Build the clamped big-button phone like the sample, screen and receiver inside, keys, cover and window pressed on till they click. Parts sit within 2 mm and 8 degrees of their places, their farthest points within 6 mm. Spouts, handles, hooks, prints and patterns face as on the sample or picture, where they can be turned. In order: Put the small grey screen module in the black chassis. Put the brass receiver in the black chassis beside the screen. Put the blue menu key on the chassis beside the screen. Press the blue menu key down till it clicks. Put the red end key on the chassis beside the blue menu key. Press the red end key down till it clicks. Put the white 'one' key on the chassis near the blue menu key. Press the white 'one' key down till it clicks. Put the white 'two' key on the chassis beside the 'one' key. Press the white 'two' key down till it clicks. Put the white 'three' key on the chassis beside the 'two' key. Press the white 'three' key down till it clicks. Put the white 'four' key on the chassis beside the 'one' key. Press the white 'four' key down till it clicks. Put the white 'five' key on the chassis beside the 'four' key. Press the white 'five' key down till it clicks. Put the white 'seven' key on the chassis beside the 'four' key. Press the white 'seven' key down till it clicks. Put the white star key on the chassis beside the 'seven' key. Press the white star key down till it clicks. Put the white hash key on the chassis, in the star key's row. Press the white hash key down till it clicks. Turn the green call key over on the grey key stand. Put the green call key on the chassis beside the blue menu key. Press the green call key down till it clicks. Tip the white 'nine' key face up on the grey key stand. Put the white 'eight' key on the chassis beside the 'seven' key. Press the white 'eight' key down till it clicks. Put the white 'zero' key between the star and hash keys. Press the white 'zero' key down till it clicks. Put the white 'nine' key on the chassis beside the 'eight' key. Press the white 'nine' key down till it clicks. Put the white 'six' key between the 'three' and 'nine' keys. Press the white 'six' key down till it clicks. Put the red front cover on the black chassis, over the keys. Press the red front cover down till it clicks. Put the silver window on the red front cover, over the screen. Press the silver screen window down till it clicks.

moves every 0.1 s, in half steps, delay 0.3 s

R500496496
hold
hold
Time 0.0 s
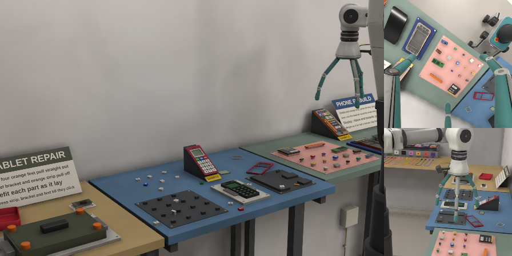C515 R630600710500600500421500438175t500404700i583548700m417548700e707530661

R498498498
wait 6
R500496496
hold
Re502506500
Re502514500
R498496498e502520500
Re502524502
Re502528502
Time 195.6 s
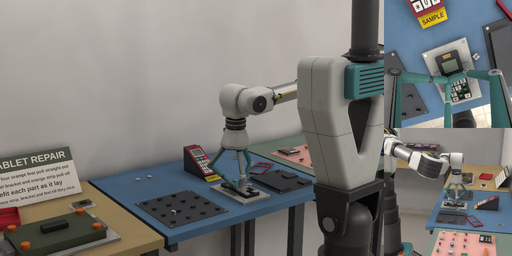C515 R527652624500600500596500473000t500495667i505502668m495503668e613569654

R500488498t500520485i475486480m525486480
R500486496t500513490i482490487m517490487
R502488496t500498497i498499496m502499496
Rt500488501i509506500m490506500
Rt500488502i511507501m489507501
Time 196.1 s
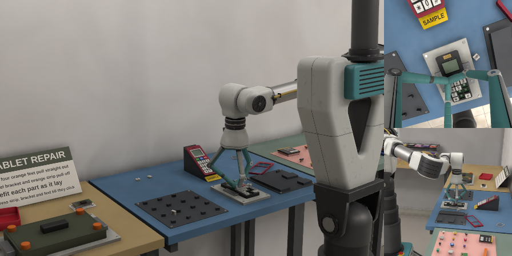C515 R527652624500600500596500473000t500496666i504502667m496502667e613569654

hold
hold
Rt500499500
hold
R500498498t500499500i501501500m499500500
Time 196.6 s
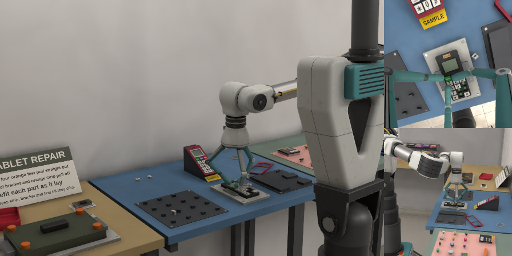C515 R527651624500600500596500473021t500483668i514508667m485508667e613568655

R502498498506500501500t500499500
R506498501512500503500
R508498503516500504500
R508498503516500504500
R504502502512500503500
R502506500
R500506498504500500500
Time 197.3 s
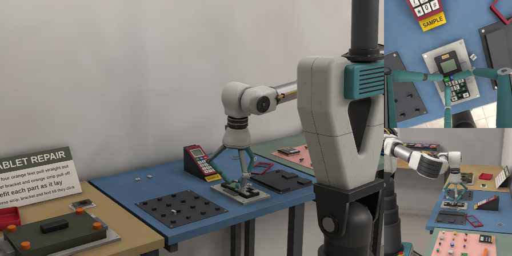C515 R528651625498600507596504473024t500482668i516509668m484509667e614569655

hold
R498500500
R496498502
R495498506
R493498505
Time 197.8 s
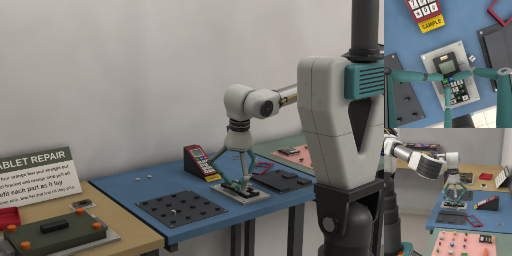C515 R528652626497599510596505473024t500482668i516509668m484509667e614569654

hold
R498496500
R500492498
R501488494498500500500
R499490488490500497500
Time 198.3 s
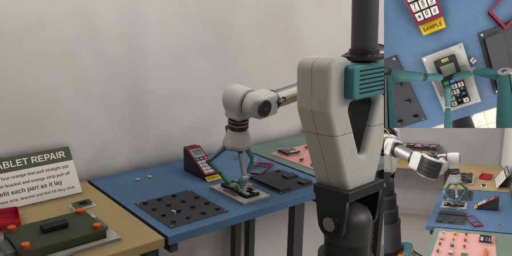C515 R528652627498599510596505473024t500482668i516509668m484509667e613569654

R498496482480500496500
R496500483482500496500
hold
hold
R500498496498500500500
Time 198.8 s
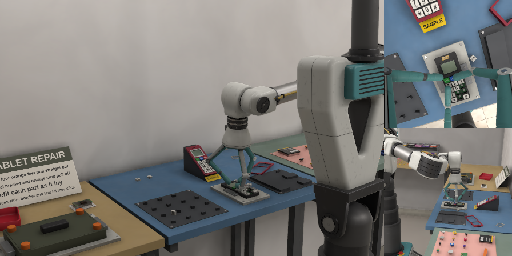C515 R528651625499600504596502473024t500482668i516509668m484509667e613569655

hold
hold
R500496498
R498494498t500503500i498498500m503499500
R500496496t500505500i496497500m504498500
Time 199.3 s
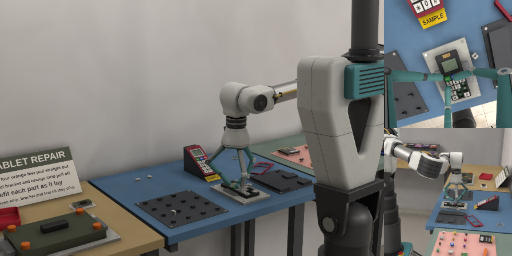C515 R528651624500600500596500473024t500482668i516509668m484509667e613569655

Rt500505500i496497500m504498500
Rt500505500i495498500m504498500
Rt500505500i495498500m504498500
Rt500505500i495498500m504498500
Rt500505500i496497500m504497500
R500504496t500505500i496497500m504497500
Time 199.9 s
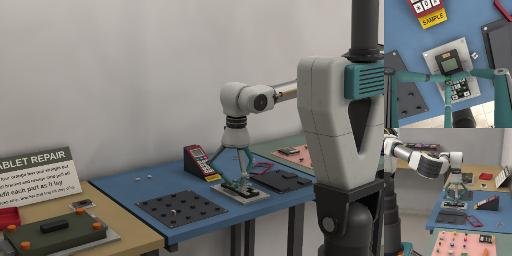C515 R528651624500600500596500473013t500488668i511506668m489507667e613569655

R500508496t500505500i496497500m504498500
R500510498i496498500m504498500
Rt500503498i496498498m503498498
Rt500504497i496497497m504497497
R498502500t500507495i492495494m508495494
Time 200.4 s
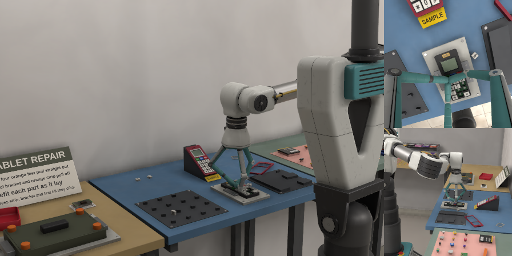C515 R528651624500600500596500473000t500495668i505503668m494503668e614569655

R496502502t500514490i483490487m517490488
Rt500521485i476485480m524486481
Rt500521485i475485480m525485481
R498498500t500520485m524486481
R500492498
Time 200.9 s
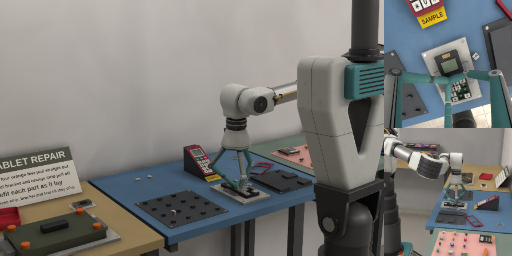C515 R528652624500600500596500473000t500497666i504503667m495503667e613569654

R500488498i476485482m524486482
R500486496t500512490i483490487m516490487
Rt500497497i499498496m502499496
R500492496t500487502i510505501m491505501
Rt500487503i511506502m490506502
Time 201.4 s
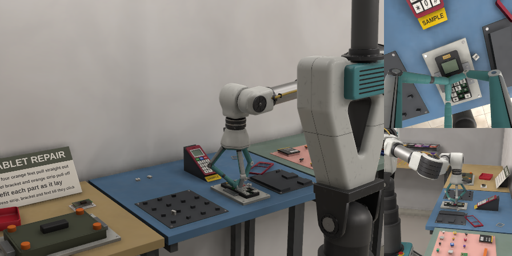C515 R527652624500600500596500473000t500497666i504503667m496503666e613569654

Rt500490503
R500498496
Ri501501500
hold
hold
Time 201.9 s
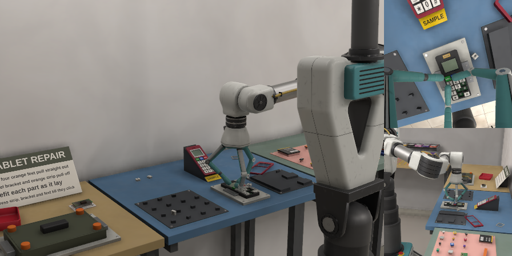C515 R527651624500600500596500473020t500483668i515508668m486508667e613569655

hold
Rt500503500i497499500m502499500
R500500496t500505500i496497500m504498500
Rt500505500i496497500
R502500496t500505500i496497500m504497500
R500500496t500505500i495498500m504497500
R500510496t500505500i495498500m504498500
R500522496t500505500i496498500m504498500
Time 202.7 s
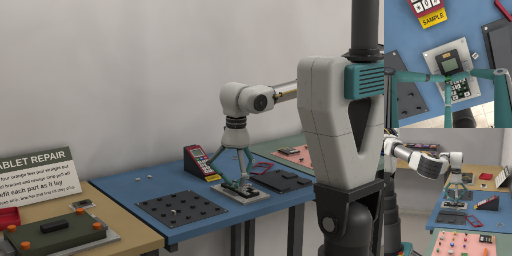C515 R528651624500600500596500473012t500488668i511506668m489506667e613569655

R500532498t500505500i496497500m504498500
R502534498t500504500i496497500m504498500
R504534498t500503498i496497497m505497497
Rt500510493i486491491m514491491
Rt500517488i478486484m522487484
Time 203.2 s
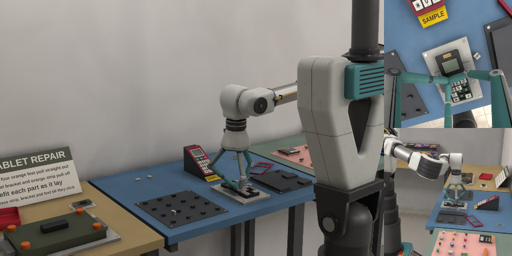C515 R527653624499600501596501473000t500495666i505504667m494504667e613570654

Rt500517488i476486484m524486484
R504526496t500516490i478486486m523487486
R504526496498500498500m523487487
hold
Rt500499506i499499505m501499505
R504522496
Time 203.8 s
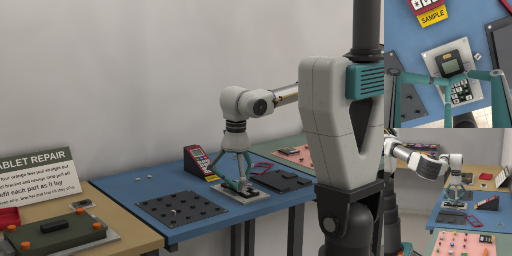C515 R527654624499600501596501473000t500498662i504504663m495503662e613571654

R504502496t500499505
R503484494t500491504i505501503m496502503
R492470485t500484503i509504502m491504502
R475460473t500477502i514507501m487507501
R445446448500498502500t500480500i515509500m485508500e436476501
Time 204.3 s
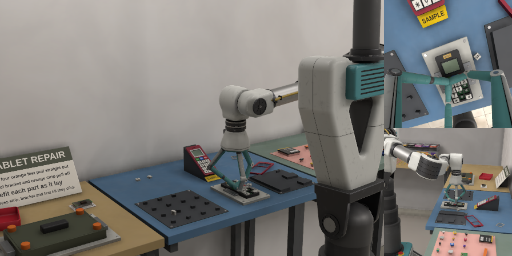C515 R527653624500600500596500473000t500497665i505504666m494504666e613570654

R420442423498494502500t500484507i515509507m485509507
R398452406498494502500t500487521i515509522m485509522
R387468397498492502500t500485529i513507530m487508530
R383482393498492502500t500491521i509505520m492505520
R381492390498492502500t500493510i508504510m492504510
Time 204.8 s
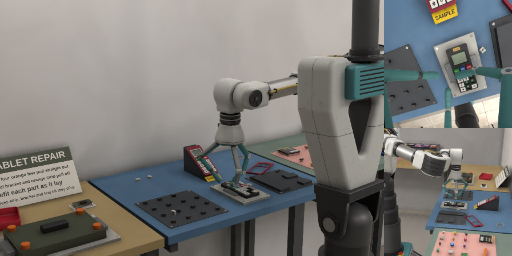C515 R521646618499600500597501474043t500470669i523514669m477513669e605567654

R381496390498492502500t500496503
R383498391498492504500
R385498393498494504500
R392500400498494504500
R411506416
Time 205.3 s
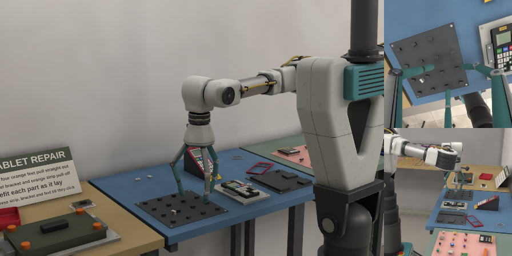C515 R496642595499600498598501480084t500452699i542524699m458524699e571568644

R434510438498496504500
R462510464
hold
hold
hold
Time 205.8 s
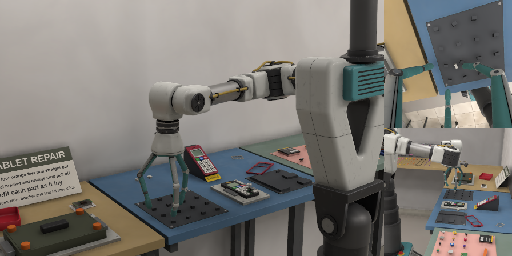C515 R478643578498600496599502483084t500451699i542524699m458524699e555570632

hold
R500506496
R501510494
R499512494
R501510494
R503506492
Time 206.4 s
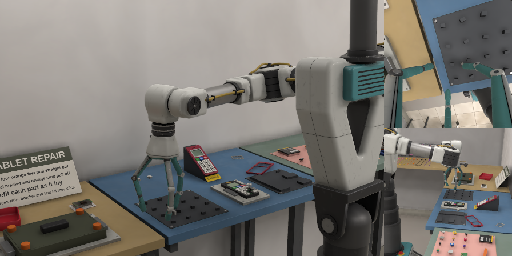C515 R476644577497600496599503483084t500451699i542524699m458524699e554570632

R507502489
R510502483
R512502481i500501501
R512502481
R510502483500500500500
